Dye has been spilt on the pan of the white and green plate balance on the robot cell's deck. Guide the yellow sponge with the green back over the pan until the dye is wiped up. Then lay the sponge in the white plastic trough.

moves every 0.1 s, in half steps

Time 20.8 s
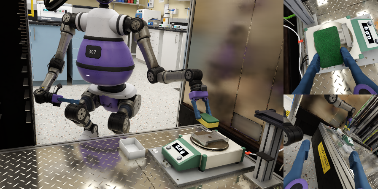C517 R407621583599507492495465407100e353583660 L579605513523582448408500460049e524578610

L514468435494500497500
L512478448496500498500
L507486466
L504494483
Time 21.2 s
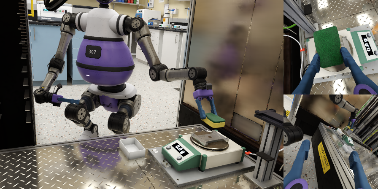C517 R407620583599507492495465407100e353583660 L581602504524581446408500460049e527572601

L502498496
hold
hold
L477510532503500500500
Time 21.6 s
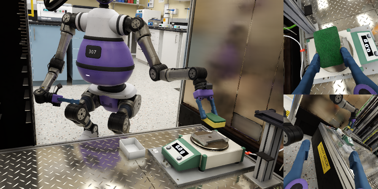C517 R407621583599507492495465407100e353583660 L580601504524581446408500460049e527572600

L456522562506500503500e468542548
L453536567508500503500
L459548562508500503500
L467558552508500503500
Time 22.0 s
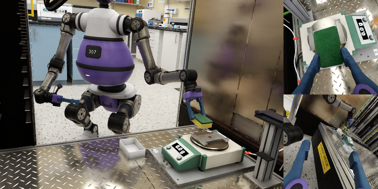C517 R407620583599507492495465407100e353583660 L570610518522584450408500460049e520580612

L476558539506500503500
L488552519
L497542500
L501524483
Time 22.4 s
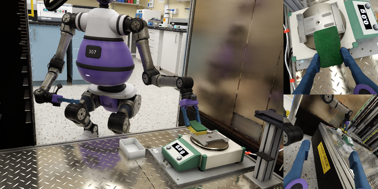C517 R407621583599507492495465407100e353583660 L568621521521585452408500460049e517583617

L501506475
L501498480
L502496490
L504482502503500500500
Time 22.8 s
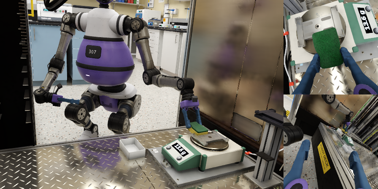C517 R407621583599507492495465407100e353584660 L569620518521585452408500460049e517582613

L508468509504500502500
L524462500
L543468482
L562480464501500501500
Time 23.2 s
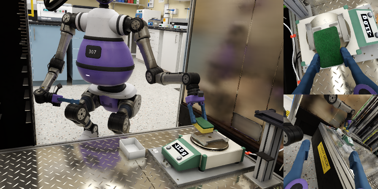C517 R407621583599507492495465407100e353584660 L576613516520586454408500460049e522579610

L571496456504500502500
L560514461
L542526472
L523524487
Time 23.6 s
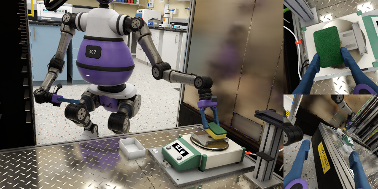C517 R407621583599507492495465407100e353584660 L587616508519587455408500460049e530569599

L510516499
L507508502
L508504503
L504500504
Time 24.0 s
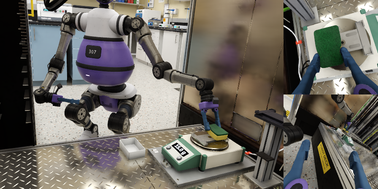C517 R407621583599507492495465407100e353583660 L589618509520587455408500460049e531568598

L499498501499500499500
L492490491494500497500
L491484476489500497500
L498486450482500492500
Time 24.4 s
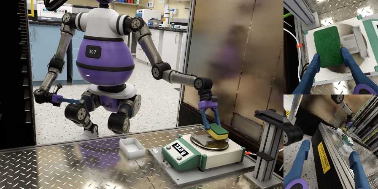C517 R407621583599507492495465407100e353584660 L588616506521585451408500460049e530569599

L504494428478500491500
L510502420478500491500
L513508426482500492500
L511514444486500494500
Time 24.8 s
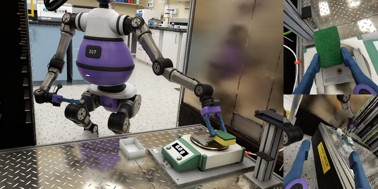C517 R407621583599507492495465407100e353584660 L590617488526574438408500461049e530560588

L508518468490498495500
L502524487
L499524499500500500500
L492516500503500500500
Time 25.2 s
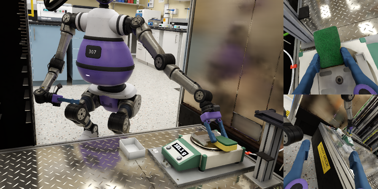C517 R407621583599507492495465407100e353584660 L590621486528572436408500460049e532552582

L489506497504500502500
L487504495
L490502495
L493500493496500498500
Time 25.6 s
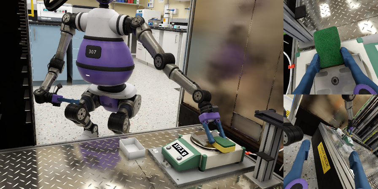C517 R407621583599507492495465407100e353583660 L588622484528573437408500460049e531551580

L500498492490500495500
L500500494
L499498499500500500500
L499482501504500502500
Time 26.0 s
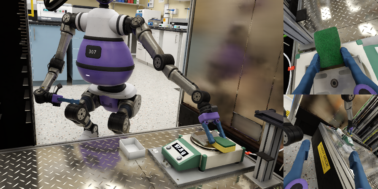C517 R407621583599507492495465407100e353583660 L588621484528571435408500460049e530553581

L497466506506500503500
L494458520508500503500
L489454535510500505500
L483452546510500505500
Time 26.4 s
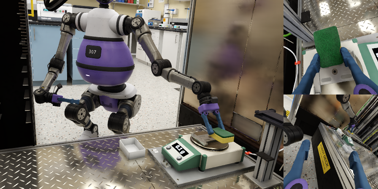C517 R407621583599507492495465407100e353584660 L586611489527576440408500460049e528562588

L481448553510502505500e490542542
L482448554510502505500
L484456547508500503500
L487470533506500503500
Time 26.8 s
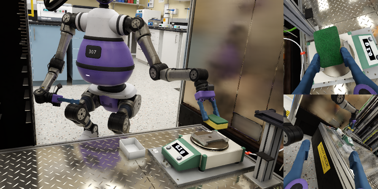C517 R407621583599507492495465407100e353583660 L582601500525580445408501460049e527570597

L495486515
hold
hold
hold
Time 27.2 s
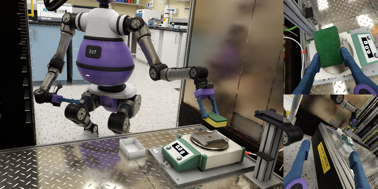C517 R407621583599507492495465407100e353583660 L582600502524580445408500460049e527571598

hold
L487500501501500501500
L473502503504500502500
L449506504507500502500
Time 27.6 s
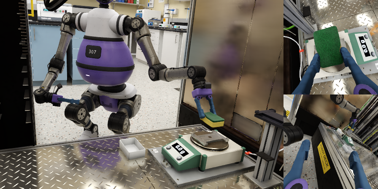C517 R407621583599507492495465407100e353583660 L577600502523582447408500460049e525571599

L428508504508498503500
L411510506510498505500
L399510509511500506500
L396514508512500508500
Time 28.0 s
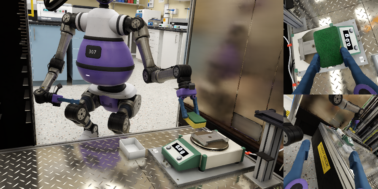C517 R407621583599507492495465407100e353583660 L557602504521586454409500460049e517576600

L395516507514498506500
L395520507514498506500
L396522508514500506500
L398524507512500508500
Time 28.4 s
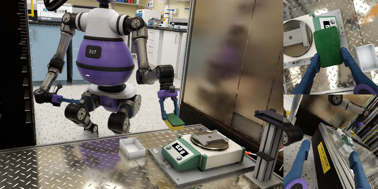C517 R407621583599507492495465407100e353583660 L533607505517591463409500459049e506579600

L398528507511500506500
L399532509513500505500
L399536509514500506500
L401538507511500506500
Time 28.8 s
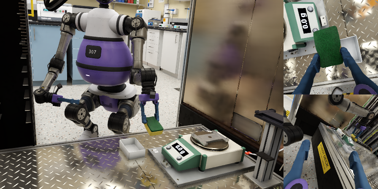C517 R407621583599507492495465407100e353583660 L511614507513595472409500458049e494580600

L405542509511500506500
L413540506511498506500
L426536505510498505500
L449526504506500503500
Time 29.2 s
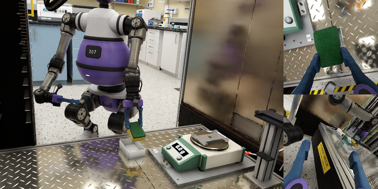C517 R407621583599507492495465407100e353583660 L493622509510597479410500457049e485580599

L470516503
L486506502501500501500
L496502501
hold
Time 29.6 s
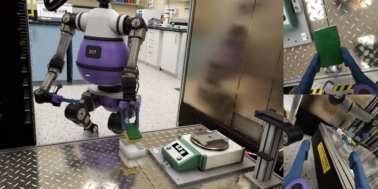C517 R407621583599507492495465407100e353583660 L490624509510597480410500457049e483580599

hold
L503510497
L506522497
L509540498
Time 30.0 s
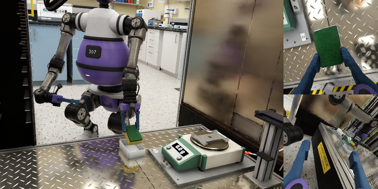C517 R407621583599507492495465407100e353583660 L491626508510597480410500457049e483580599

L510554496
L507550496
L501540499
L500530500
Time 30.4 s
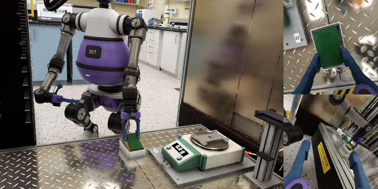C517 R407620583599507492495465407100e353583660 L492638508510598480410500457049e485580599

L501524501
L501512501
hold
hold
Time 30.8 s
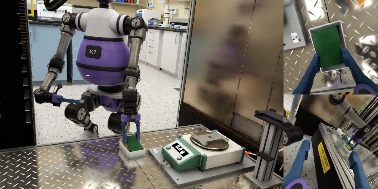C517 R407621583599507492495465407100e353583660 L492640508510597480410500457049e485580599

L500500500500500500519
hold
hold
hold
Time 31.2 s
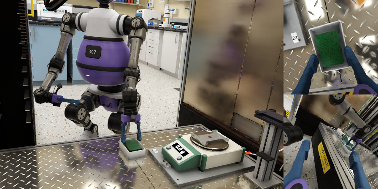C517 R407621583599507492495465407100e353583660 L492640508510597480410500457068e485580599

L500496500
L499488501
L495474507
L494458511
